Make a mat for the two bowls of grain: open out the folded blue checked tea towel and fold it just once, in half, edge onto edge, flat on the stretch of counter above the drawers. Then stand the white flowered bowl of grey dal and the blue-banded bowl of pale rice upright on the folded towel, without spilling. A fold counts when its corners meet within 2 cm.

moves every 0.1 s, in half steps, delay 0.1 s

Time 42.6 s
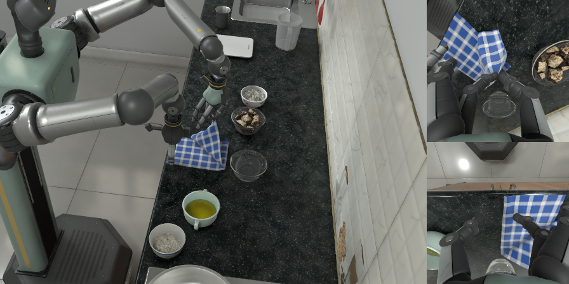C545 R483820559500600500505500600054t500463645i523602629m500535646r477601631e460714497 L520804593500600501585500553000t500511646i523422645m500494649r477413641e467706640

hold
R497498496 L496498498
hold
L497498496
hold
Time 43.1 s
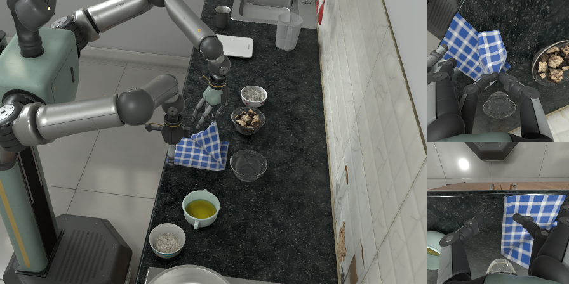C545 R483820558500600500505500600054t500463645i523602629m500535646r477601631e460714496 L520804593500600501585500553000t500511646i523422645m500494649r477413641e467706640

hold
R498508508500502500500t500501500m500499500r500502498 L496498498
R499518515500506500500t500508498i500498502m500488498r500501499
R498522520500508500500t500502500i500501500m500499500r500502498
